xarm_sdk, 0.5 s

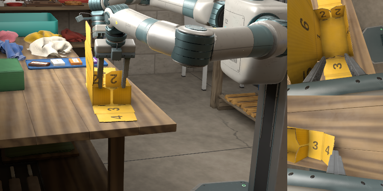R 584 -271 54, 0 24 -97, 0 -97 -24, 0. L 588 90 82, 1 -32 -95, -100 -1 -1, 69. Base. Camera 816 1655 549, -20 -93 -30, -98 20 3
right.set_servo_cartesian([584.5, -270.9, 54.1, -166.0, -0.1, -0.2])
right.set_gripper_position(0)
left.set_servo_cartesian([587.7, 90.3, 81.9, -179.3, -18.5, -89.6])
left.set_gripper_position(457)
base.move(0.0, 0.0, 0.0)

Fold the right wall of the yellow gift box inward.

right.set_servo_cartesian([585.3, -230.8, 58.2, -143.4, 0.1, -0.1])
left.set_servo_cartesian([586.9, 90.1, 70.0, -180.0, -18.1, -89.4])
left.set_gripper_position(463)
base.move(0.0, 0.2, 0.1)
